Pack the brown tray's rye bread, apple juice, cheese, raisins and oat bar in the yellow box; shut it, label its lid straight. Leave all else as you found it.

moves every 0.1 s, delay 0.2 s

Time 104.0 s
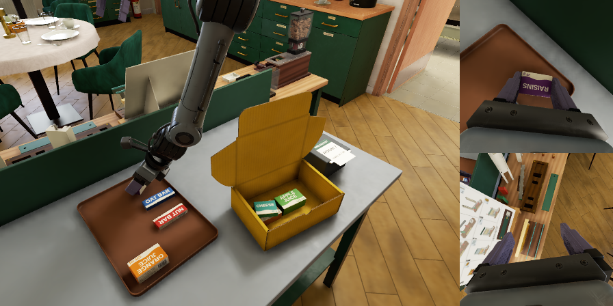C538 R391565531474586457409494542094e466513606 L433645399441579515524500597060e501521382

L531482468498499493500
L532489461498497493500
L531493458499496494500
L529496456500495497500
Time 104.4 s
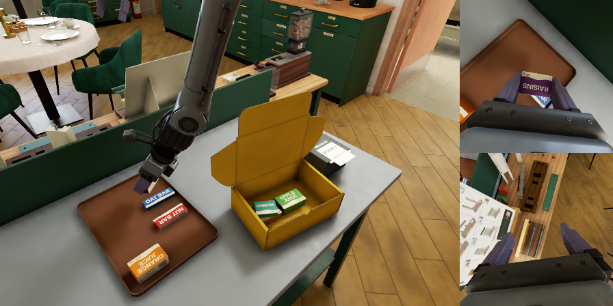C538 R391565531475586457409494542094e466513606 L445635387448585512523501597060e503505372

L530497456500493498500
L533497459500492499500
L535496462500491501500
L540495470500490503500
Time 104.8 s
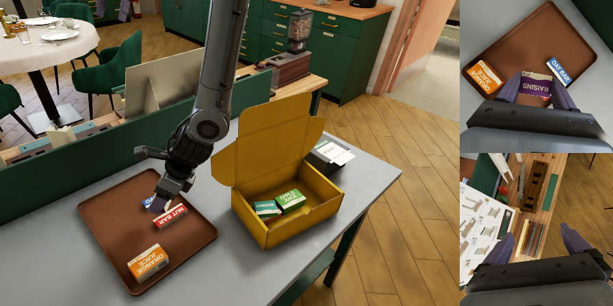C538 R391565531475586457409494542094e466513606 L459633368452587507514500599060e506498369

L545493479500489504500
L548492490500489505500
L548491498499490505500e512503500
L549492506499490505500
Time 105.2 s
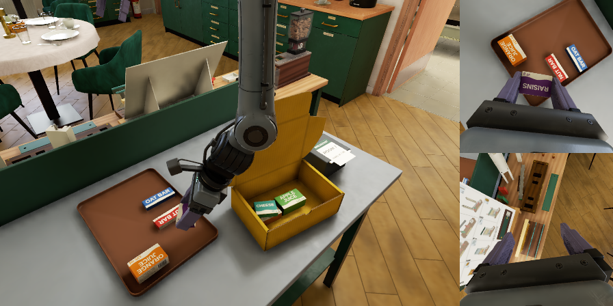C538 R391565531475586457409494542094e466513606 L477630357448585499498500600060e511496368

L547493512500490505500
L548495517500491504500
L547496520499491503500
L546498522499491503500
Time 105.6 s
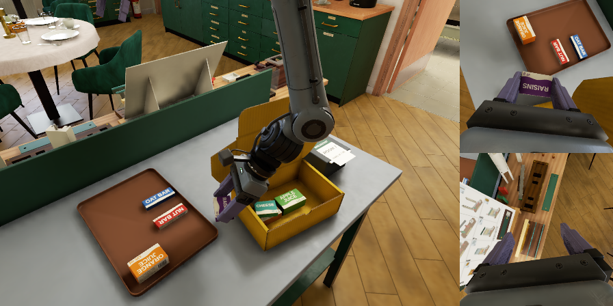C538 R391565531475586457409494542094e466513606 L499626360443581490483500599060e517498369

L546500524499492502500
L545501525500493501500
L544502525500494501500
L544503525500495501500
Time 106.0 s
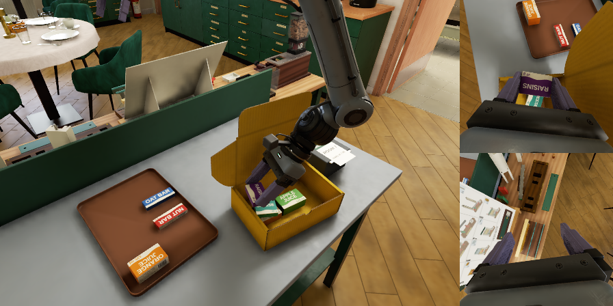C538 R391565531475586457409494542094e466513606 L519625371442579482470500596060e527504372

L542504525500496501500
L534503520500497500500e528509514
L524502514500498500500e521506511
L512501506
